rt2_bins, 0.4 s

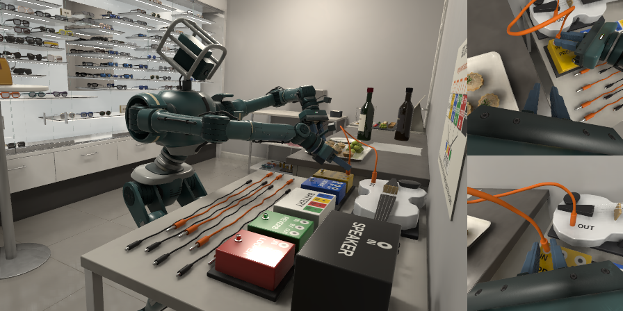R 639 200 906, 64 56 -52, 66 -75 1, 21. L 491 293 972, 49 -22 -84, -40 -92 1, 21. Base. Camera 1044 -934 1179, -61 76 -22, 77 64 4

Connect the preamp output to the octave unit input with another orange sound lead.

0 97 108 142 100 157 135 217 130 117 134 137 146 110 206 128 128 128
